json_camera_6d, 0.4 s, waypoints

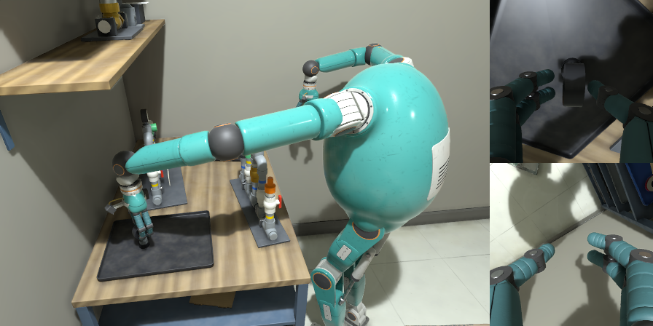R 293 -209 1585, 2 87 49, -92 -18 35, 37, tips 0 -28 145, 12 26 146, -12 26 147. L -318 205 1034, 3 87 50, -61 -38 70, 38, tips 0 28 145, 12 -27 147, -12 -27 147. Base. Camera 745, -3 -87 -49
{"right": {"position": [0.293, -0.209, 1.585], "rotation": [-0.392, 0.458, -0.798, -0.920, -0.179, 0.349], "gripper": 0.037, "thumb": [0.000, -0.028, 0.145], "index": [0.012, 0.026, 0.146], "middle": [-0.012, 0.026, 0.147]}, "left": {"position": [-0.318, 0.205, 1.034], "rotation": [-0.795, 0.322, -0.514, -0.606, -0.384, 0.697], "gripper": 0.038, "thumb": [0.000, 0.028, 0.145], "index": [0.012, -0.027, 0.147], "middle": [-0.012, -0.027, 0.147]}, "base": [0.000, 0.000, 0.000]}

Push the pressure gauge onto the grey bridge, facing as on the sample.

{"right": {"position": [0.293, -0.209, 1.585], "rotation": [-0.392, 0.457, -0.798, -0.920, -0.178, 0.350], "gripper": 0.038, "thumb": [0.000, -0.028, 0.145], "index": [0.012, 0.027, 0.147], "middle": [-0.012, 0.027, 0.147]}, "left": {"position": [-0.318, 0.205, 1.034], "rotation": [-0.795, 0.322, -0.514, -0.606, -0.384, 0.697], "gripper": 0.013, "thumb": [0.000, 0.017, 0.145], "index": [0.012, -0.016, 0.146], "middle": [-0.012, -0.016, 0.146]}, "base": [0.000, 0.000, 0.000]}
